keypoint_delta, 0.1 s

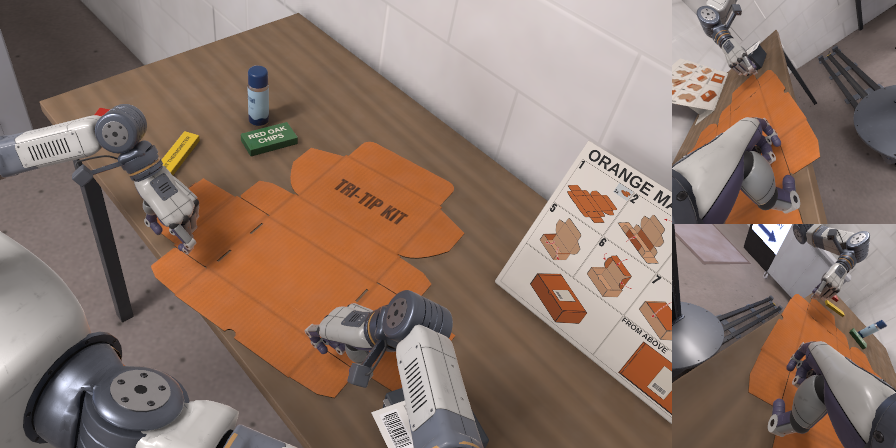R 68 941 577, 0 100 0, -79 0 62, 28, tips 16 17 107, 16 77 108, 6 43 74, -10 40 66, -22 39 60. L -233 942 814, 0 100 0, -79 0 62, 29, tips 16 -16 107, 16 -78 108, 6 -43 75, -10 -40 66, -22 -39 60. Base. Camera 1798, 5 73 68, 100 -7 0

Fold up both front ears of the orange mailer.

R500507500504501497497501503t500499500i500501500m500500500r500500500l501500500 L500508500496500503503500497t500500500i500500499m500500500r500500500l501500500
